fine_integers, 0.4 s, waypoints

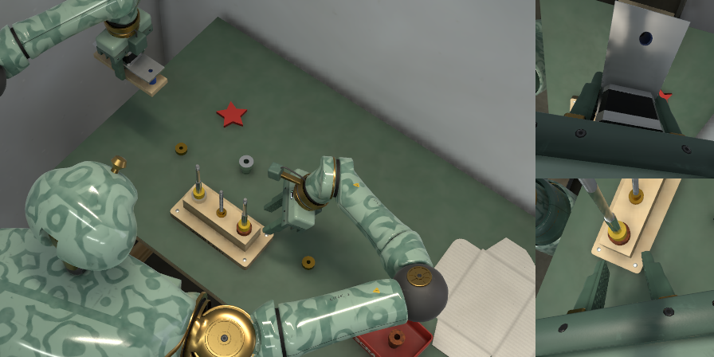R 433 -214 113, -14 52 -84, 97 26 0, 40. L 613 151 235, 0 0 -100, 94 -33 0, 48. Base. Camera -310 -382 1578, 49 12 -86, 31 -95 4
43265,-21396,11259,-16154,-21086,-4716,4020,61276,15125,23515,25603,18131,25,4771,0,0,0

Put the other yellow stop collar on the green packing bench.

41598,-16506,8706,-15492,-21586,-4525,4020,61213,15176,23667,25597,18127,17,3768,-3,-4,-2
